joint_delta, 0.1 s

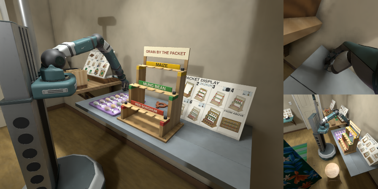R joints -37 64 77 1 8, 602 427 15, -4 7 -100, 86 51 0, 15, tips 15 28 124, 25 54 126, 7 61 125. Torso joints 599. Base. Camera 171 -895 446, 41 85 -33, 91 -42 4

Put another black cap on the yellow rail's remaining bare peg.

R500493504503500485t501510498i499499499m500496499
